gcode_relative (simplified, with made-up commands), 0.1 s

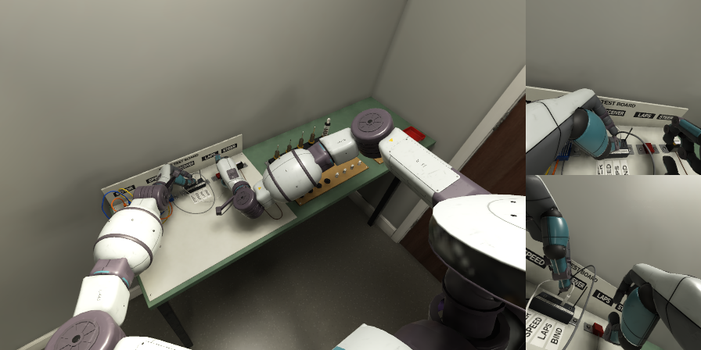R 883 34 894, 69 -12 -72, 71 -12 70, 9, tips 24 37 133, 26 79 135, 9 54 92. L 911 155 891, 6 -72 -69, -99 -12 3, 0, tips 21 -45 153, 24 -71 155, 9 -55 79. Base. Camera 178 356 1769, 52 -39 -76, -55 -83 5

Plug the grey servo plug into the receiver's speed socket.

T1 G91 G1 X4.6 Y-6.8 Z0.6 A0.0 B0.2 C3.6 S8.9
